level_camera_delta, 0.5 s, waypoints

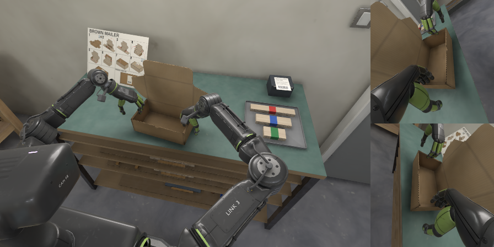R 12 667 589, 5 100 -3, -62 6 78, 58, tips 15 10 124, 21 84 126, 3 81 121, -13 84 121, -28 87 109. L -267 668 697, -5 100 2, -99 -5 -16, 58, tips 15 -9 125, 21 -84 125, 4 -80 121, -13 -84 121, -27 -87 109. Base. Camera 1564, -1 73 68, 100 2 0

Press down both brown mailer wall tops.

R503504496493500498503t500500500i500500500m502507508r500501501l500500500 L495503500496500505505t500500500i500500500m500489508r501498501l499500500 B500500500
